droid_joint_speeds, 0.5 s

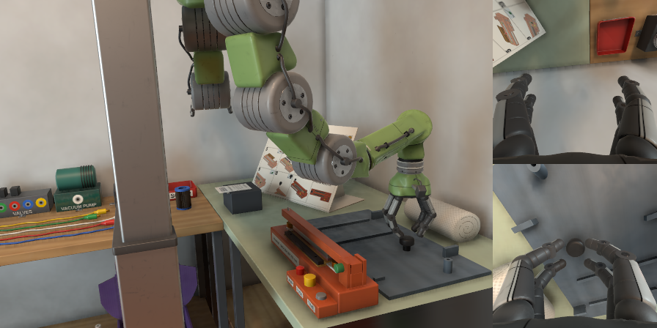R joints -23 12 23 65 137 124 -3, 512 -14 65, 0 0 -100, -95 30 0, 30, tips 19 -23 146, 18 23 147, -18 23 146, -18 -23 147. L joints 80 23 61 38 129 135 42, 185 770 328, 5 25 -97, -99 12 -2, 126, tips 18 74 147, 18 -74 147, -18 -74 147, -18 74 147. Torso joints 816. Base. Camera -116 -852 472, 25 94 -22, 96 -27 -6

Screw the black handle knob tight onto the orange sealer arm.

[-0.01, 0.05, -0.12, -0.07, 0.12, -0.22, 0.03, 0.75, 0.000, 0.000, 0.000, 0.000, 0.000, 0.000, 0.000, 0.000, 0.000, 0.000, 0.000, 0.000, 0.00, 0.00, 0.00, 0.00, 0.00, 0.00, 0.00, 0.00, 0.000, 0.000, 0.000, 0.000, 0.000, 0.000, 0.000, 0.000, 0.000, 0.000, 0.000, 0.000, 0.000, 0.000, 0.000, 0.000]
